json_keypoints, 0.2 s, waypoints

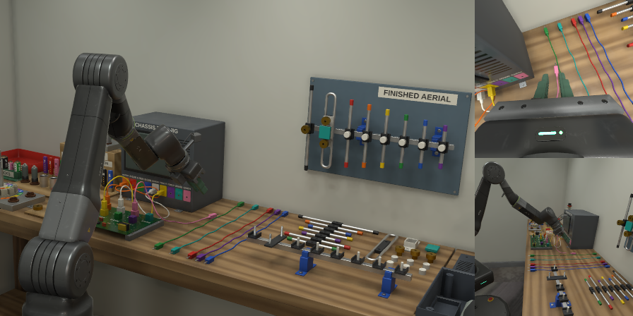R 464 510 106, 56 36 -74, 52 -85 -2, 21. Base. Camera 99 -1245 644, 26 94 -24, 97 -25 4
{"arm": {"points": [396.7, 466.1, 195.3, 453.3, 527.2, 106.5, 474.6, 492.3, 105.5]}, "base": [0.0, 0.0, 0.000]}

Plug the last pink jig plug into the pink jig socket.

{"arm": {"points": [406.3, 465.9, 152.2, 462.7, 527.2, 63.4, 485.0, 493.0, 63.3]}}
